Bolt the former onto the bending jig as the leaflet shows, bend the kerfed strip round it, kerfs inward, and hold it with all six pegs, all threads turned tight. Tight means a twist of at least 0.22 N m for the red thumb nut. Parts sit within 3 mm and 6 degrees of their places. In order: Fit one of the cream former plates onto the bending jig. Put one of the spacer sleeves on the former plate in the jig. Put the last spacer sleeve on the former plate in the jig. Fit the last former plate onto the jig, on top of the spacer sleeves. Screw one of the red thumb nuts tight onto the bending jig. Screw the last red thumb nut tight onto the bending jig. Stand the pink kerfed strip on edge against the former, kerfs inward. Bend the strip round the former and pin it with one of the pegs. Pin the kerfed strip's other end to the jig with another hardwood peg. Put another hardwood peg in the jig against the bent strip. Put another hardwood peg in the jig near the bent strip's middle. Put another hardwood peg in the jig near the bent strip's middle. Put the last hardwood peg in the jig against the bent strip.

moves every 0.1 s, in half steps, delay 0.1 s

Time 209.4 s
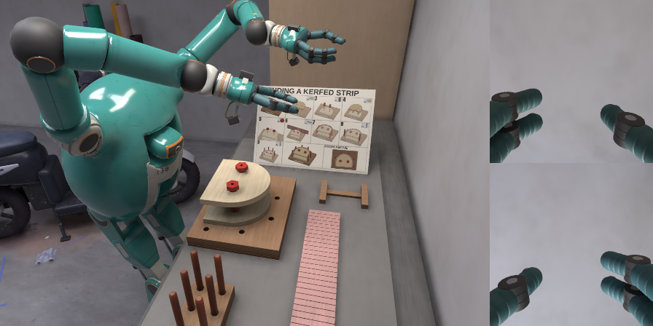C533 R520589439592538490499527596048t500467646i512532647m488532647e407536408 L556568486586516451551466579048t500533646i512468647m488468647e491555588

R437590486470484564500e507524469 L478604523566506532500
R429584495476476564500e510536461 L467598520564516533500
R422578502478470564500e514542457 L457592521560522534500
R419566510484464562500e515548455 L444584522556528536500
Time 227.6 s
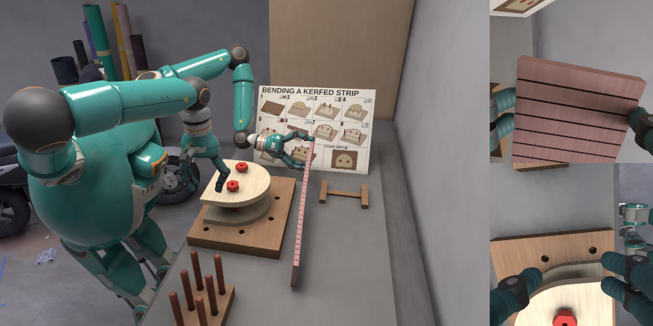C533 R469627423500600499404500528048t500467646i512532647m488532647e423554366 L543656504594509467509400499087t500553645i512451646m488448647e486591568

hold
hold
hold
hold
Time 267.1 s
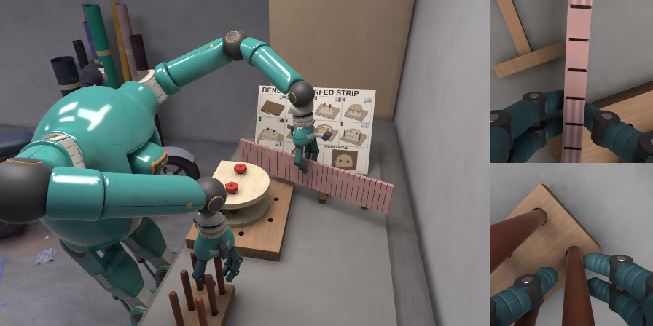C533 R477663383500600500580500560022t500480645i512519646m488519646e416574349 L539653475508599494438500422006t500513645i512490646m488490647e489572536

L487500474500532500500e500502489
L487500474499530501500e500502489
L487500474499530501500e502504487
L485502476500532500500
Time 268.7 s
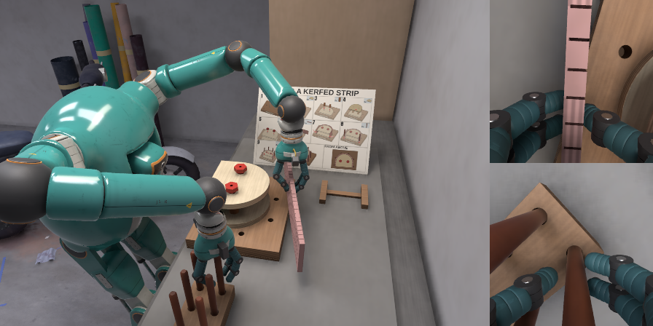C533 R477663383500600500580500560022t500480645i512519646m488519646e416573349 L525656456499599489400500504006t500513645i512490646m488490647e491578526

L488504490500518500500
L490502493500516500500
L492502494500512500500
L495500494500508500500
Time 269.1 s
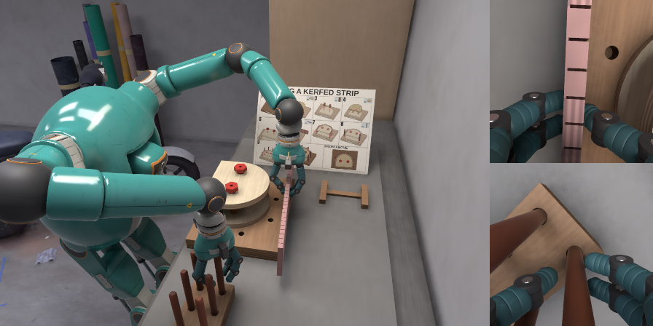C533 R477663383500600500580500560022t500480645i512519646m488519646e416574349 L522657454498599489402500519006t500513645i512490646m488490647e492580525

L496500496500506500500
L497498497500504500500
hold
hold
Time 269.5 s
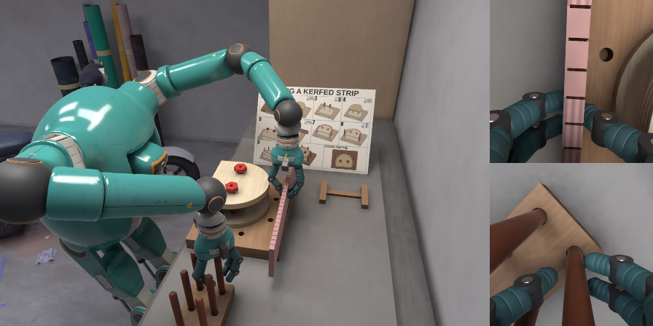C533 R477663383500600500580500560022t500480645i512519646m488519646e416573349 L521657453497599490403500524006t500513645i512490646m488490647e492580524

hold
R501500501t500504500i500496500m500496500 L500500503t500481491i500516493
R501500504 L497502503t500482492i500515494m500516493
Rt500504500i500496500 L497502503t500483492i500514494
Rt500504500i500496500m500496500 L499502501501500501500t500483493m500515493
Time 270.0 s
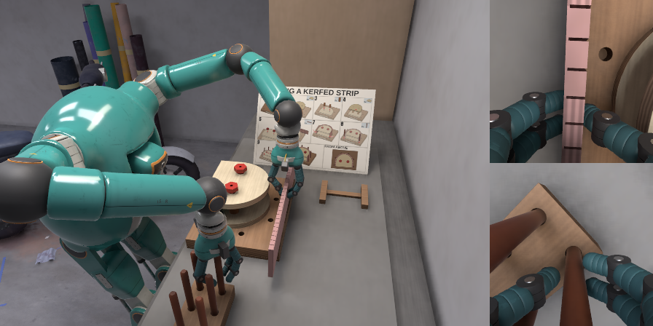C533 R477663383500600500580500560016t500483645i512517646m488517646e417573350 L521657453497599490403500524006t500514645i512490646m488490647e492580525

Rt500504500i500496500 L499502501t500484493i500513494
Rt500504500i500496500m500496500 L497502500m500514493
Ri500496500m500496500 L499502501
Ri500498500m500499500 L499504501
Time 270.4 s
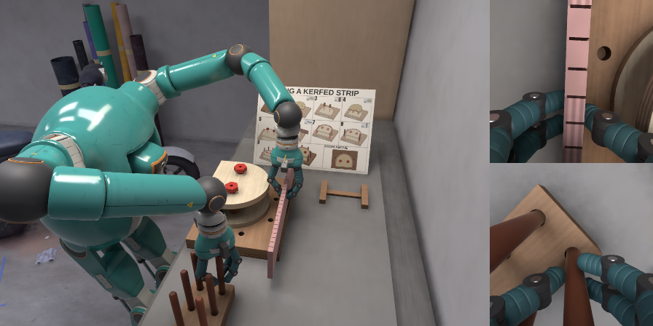C533 R477663383500600500580500560009t500487645i512513647m488513646e417573350 L520658453497599490403499524007t500514645i512490647m488491647e492581525

Rt500507497i500495498m500496498 L499504501
Rt500513494i500491496m500492497 L500504500
Rm500492496 L500502500
Ri500491496m500491496
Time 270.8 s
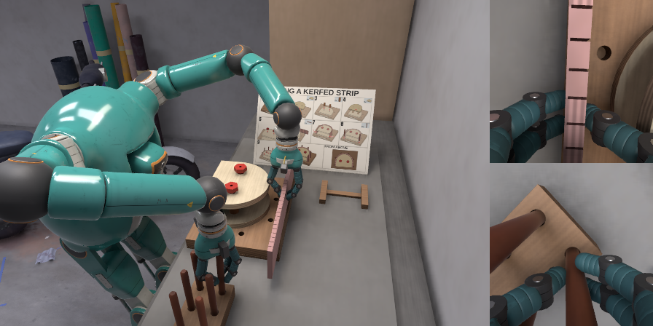C533 R477663383500600500580500560005t500489645i512511646m488512646e417573350 L520659453497599490403499524006t500514645i512490646m488491646e492581525

Ri500492497
hold
hold
L500498500
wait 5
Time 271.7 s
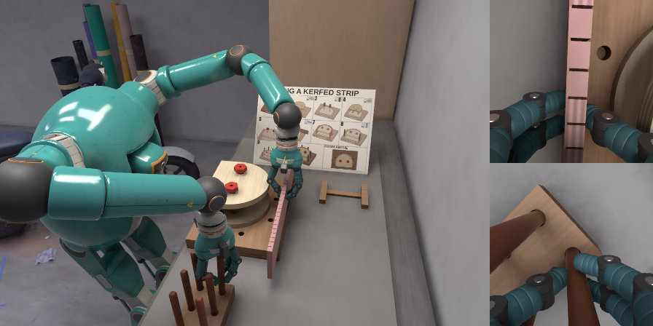C533 R477663383500600500580500560004t500490644i512510646m488512646e417573350 L520659453497599490403499524007t500514645i512490646m488491646e492581525

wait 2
L500500500t500489495i500509496m500509496
L500502500t500497499i500503499m500503499
Lt500501500i500499500m500499500
Lt500502500i500498500m500498500
Lt500503500i500496500m500497500
Lt500504500i500495500m500495500
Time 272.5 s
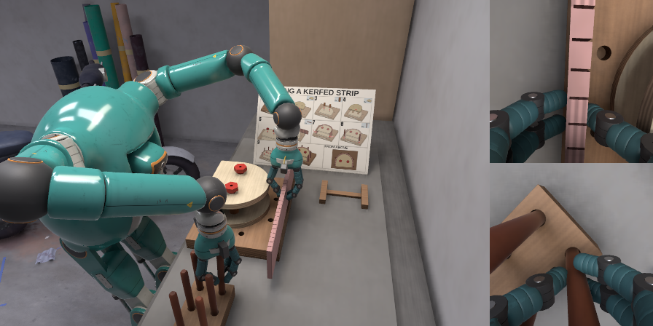C533 R477663383500600500580500560004t500490644i512510646m488512646e417573350 L520659453497599490403499524011t500517646i512489647m488489647e492581525

Lt500504500i500494500m500494500
Lm500495500
hold
Lt500502500
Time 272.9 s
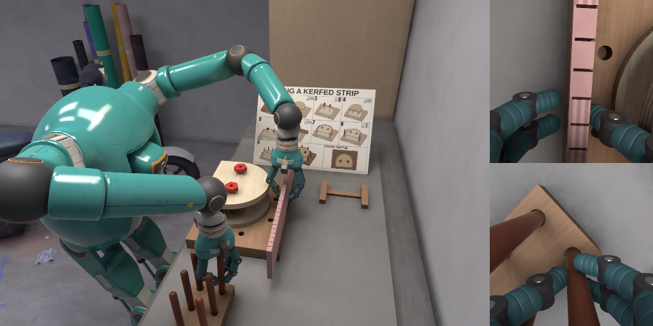C533 R477663383500600500580500560004t500490644i512510646m488512646e417573350 L520659453497599490403499524020t500520646i512483646m488483647e492581525

hold
Lt500503500
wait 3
L497496500
L497488500
L499478501
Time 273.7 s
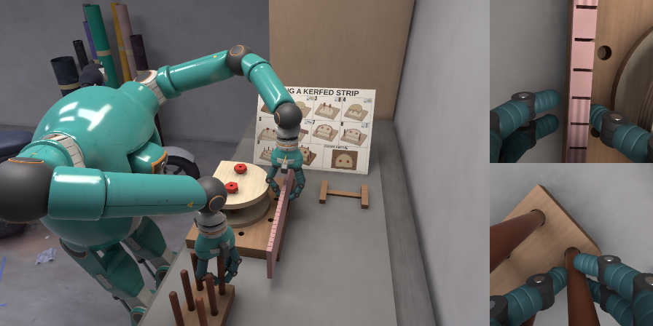C533 R477663383500600500580500560004t500490644i512510646m488512646e417573350 L520659453496599490403499524022t500521645i512482647m488482647e492581525

L500470500t500500501
L500464500t500497500
L500462500
L500462500
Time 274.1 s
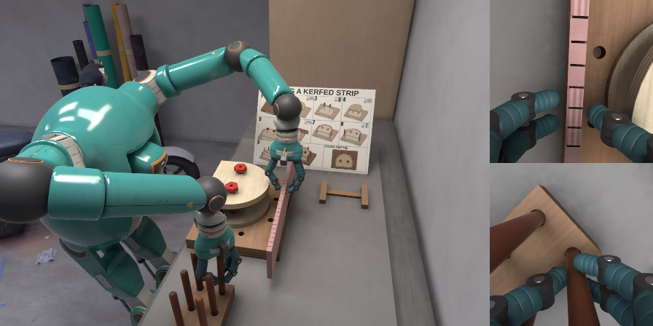C533 R477663383500600500580500560004t500490644i512510646m488512646e417573350 L520652453497599490403499524022t500521646i512482647m488482647e491578526

L500468500
L500482500
hold
hold
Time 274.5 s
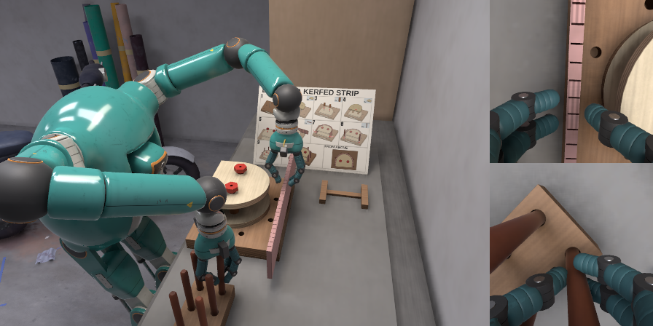C533 R477663383500600500580500560004t500490644i512510646m488512646e417573350 L520647453497599490403499524020t500520646i512482647m488482647e491576526

L504500499500512500500t500505500i500495500m500495500
L506498497500526500500t500513500i500486500m500486500
L506500497500536500500t500521500i500479500m500479500e502506487
L507500499501544499500t500525500i500475500m500475500
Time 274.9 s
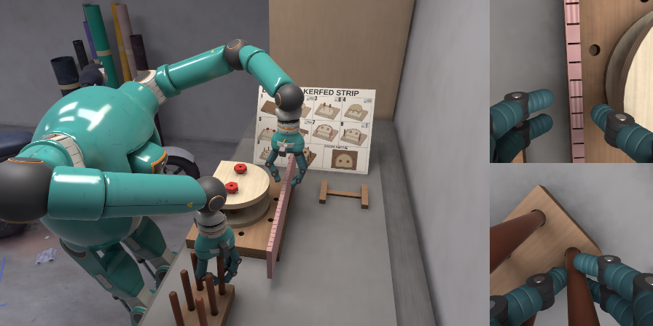C533 R477663383500600500580500560004t500490644i512510646m488512646e417573350 L521646453495599491407499536037t500528646i512474647m488474647e491577525

L509498497501550499500t500526500i500473500m500473500
L510498496500554500500t500522500i500475500m500475500
Rt500510496m500490496 L510498496500554500500t500515499m500483499
L510498496501554499500t500510499
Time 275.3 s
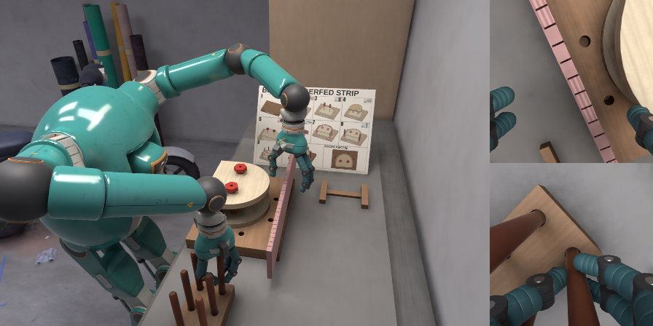C533 R477663383500600500580500560004t500490644i512510646m488512646e417573350 L523646452492599493427499569099t500558646i512442647m488442648e491580523

L511498497501554499500e499508479
L510500496500554500500e499506476
L510500496500554500500t500500501
L509500497501554499500t500499500
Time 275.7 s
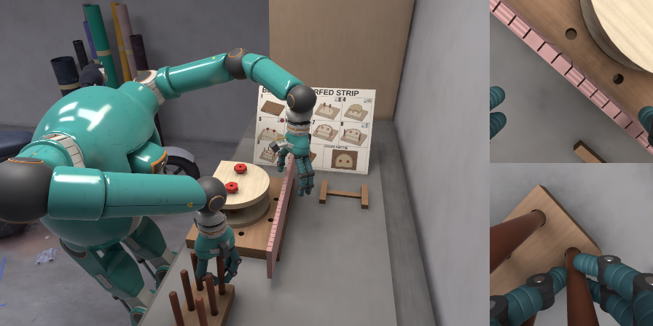C533 R477663383500600500580500560004t500489645i512510646m488512646e417573350 L525646452491600497461499592110t500565645i512438647m488437647e492582518

L509500497501550499500t500499500
L507502496500544500500
L507504499500538500500
L507510499501534499500
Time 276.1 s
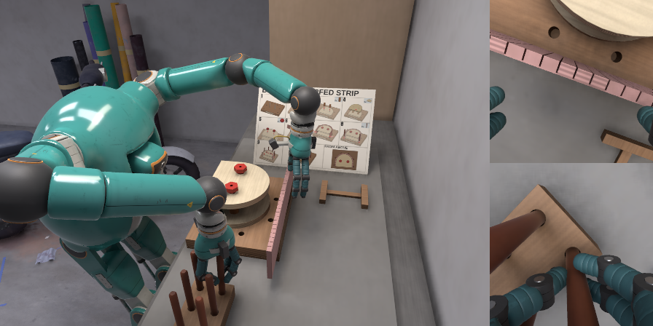C533 R477663383500600500580500560004t500489645i512510646m488512646e417573350 L527646451490600500496499600109t500564646i512438647m488437646e491585514

L504532499501526499500
L501556499500516500500e504524496
L500570500500508500500e504528502
L497572500e506534500
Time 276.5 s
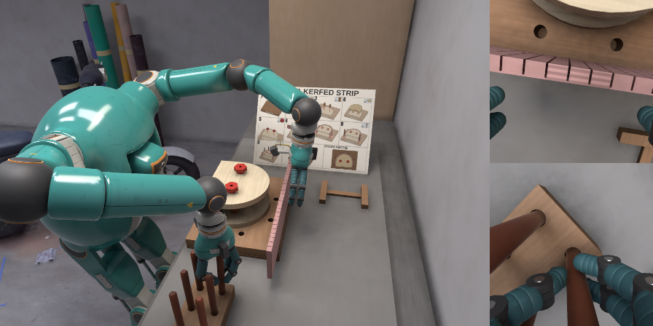C533 R477663383500600500580500560004t500489645i512510646m488512646e417574350 L528655451491600503514499599109t500564645i512438647m488437646e492589512

L497564500e504532502
L499550501e503524500
L499536501
L499526501
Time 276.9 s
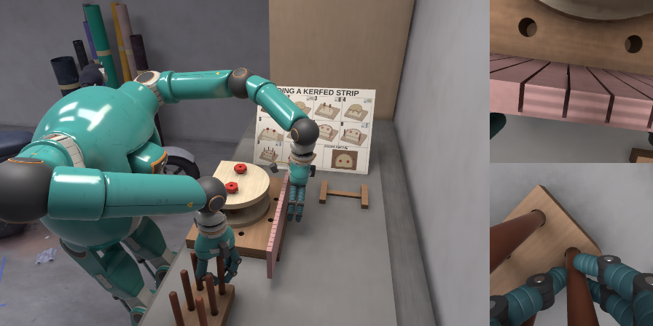C533 R477663383500600500580500560004t500489645i512510646m488512646e417573350 L527667451491600503514499599109t500564645i512438647m488437646e493595512

L494518500
L490508501
L487502504
L486500505
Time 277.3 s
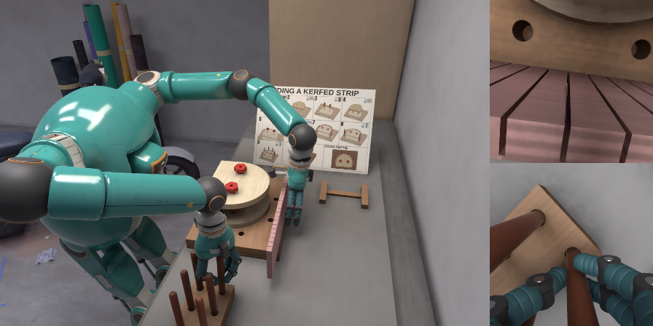C533 R477663383500600500580500560004t500489645i512510646m488512646e417573350 L525671451491600503514499599109t500564645i512438647m488437646e493597513

L487500504
L486500502
L484500504
L484500504i500499499
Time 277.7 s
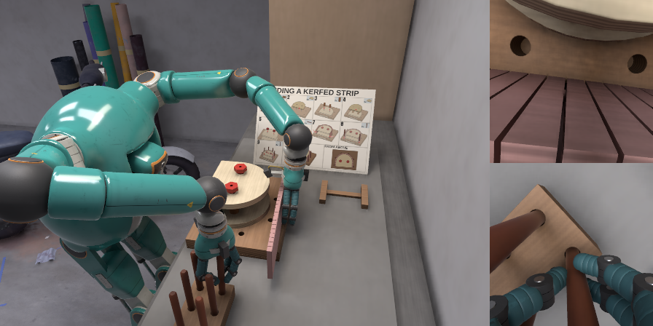C533 R477663383500600500580500560004t500489645i512510646m488512646e417573350 L523671452491600503514499599109t500564645i512438647m488437646e494596515

L486500502
L486500502
Rt500509496i500494497 L484498504i500499500
L486498505
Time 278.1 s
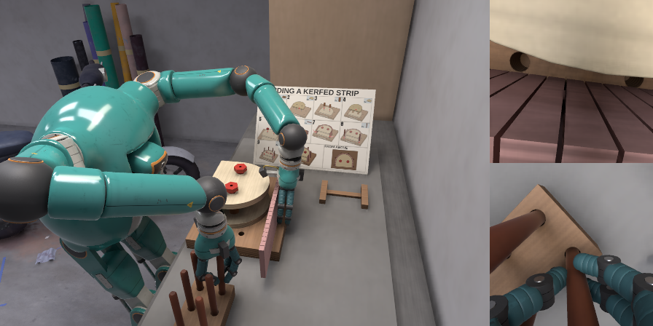C533 R477663383500600500580500560004t500489645i512510646m488512646e417573350 L519671453491600503514499599110t500564645i512437646m488437646e494595518

L487500504
L489500503
L490500501
L491500503t500501500
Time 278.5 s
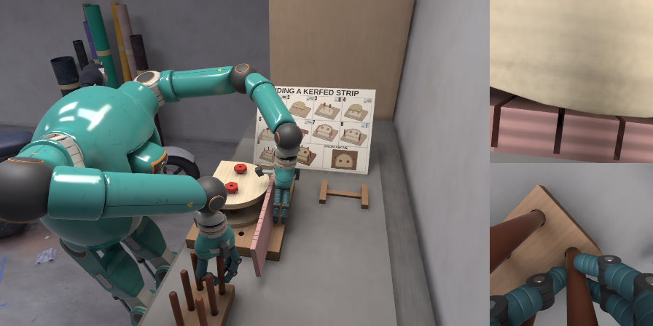C533 R477663383500600500580500560004t500489645i512510646m488512646e417573350 L517670454491600503514499599110t500564645i512436646m488437646e494594520

L493500501
L493500501
hold
hold
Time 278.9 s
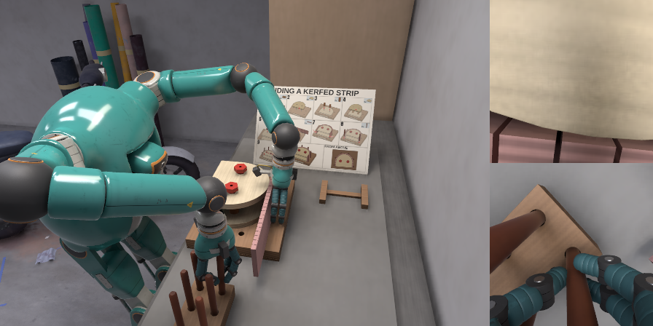C533 R477663383500600500580500560004t500489645i512510646m488512646e417573350 L515671454491600503514499599111t500565645i512436646m488437646e494594520

L504500499i500501500
L507500499t500499500
hold
L503500500
